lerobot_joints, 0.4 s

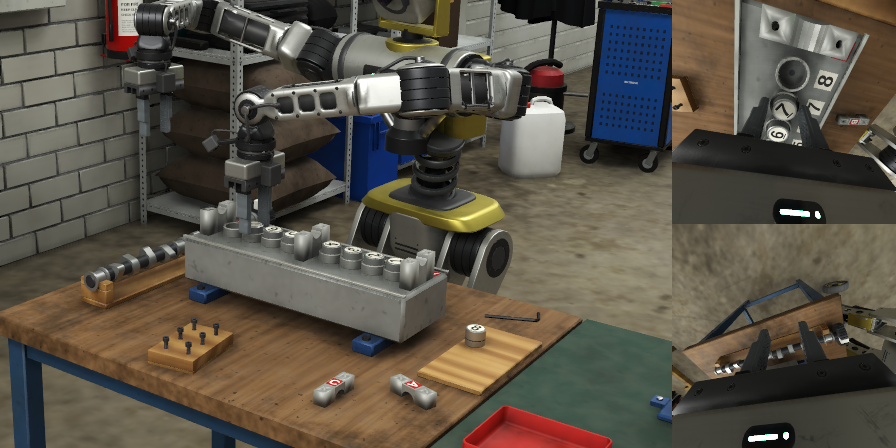R joints 133 70 -124 109 -75 92 -56, 390 -350 227, 0 0 -100, -100 0 0, 40. L joints 100 10 -105 83 102 -78 -12, 454 -6 130, 0 -1 -100, -99 -13 0, 42. Torso joints 395. Base. Camera 1742 1293 738, -72 -62 -31, -66 75 4
{"right_j1.pos": 132.9, "right_j2.pos": 70.5, "right_j3.pos": -124.1, "right_j4.pos": 108.8, "right_j5.pos": -75.1, "right_j6.pos": 92.4, "right_j7.pos": -55.5, "right_grip.pos": 36, "left_j1.pos": 99.8, "left_j2.pos": 10.1, "left_j3.pos": -104.9, "left_j4.pos": 83.2, "left_j5.pos": 101.6, "left_j6.pos": -78.0, "left_j7.pos": -11.8, "left_grip.pos": 38, "t1.pos": 394.7, "forward.pos": 0.0, "left.pos": 0.0, "turn_left.pos": 0.0}

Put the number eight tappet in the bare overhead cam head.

{"right_j1.pos": 133.0, "right_j2.pos": 70.4, "right_j3.pos": -124.0, "right_j4.pos": 108.8, "right_j5.pos": -75.0, "right_j6.pos": 92.5, "right_j7.pos": -55.4, "right_grip.pos": 36, "left_j1.pos": 103.0, "left_j2.pos": 13.7, "left_j3.pos": -103.4, "left_j4.pos": 86.7, "left_j5.pos": 103.6, "left_j6.pos": -80.5, "left_j7.pos": -12.0, "left_grip.pos": 38, "t1.pos": 394.0, "forward.pos": 0.0, "left.pos": 0.0, "turn_left.pos": 0.0}
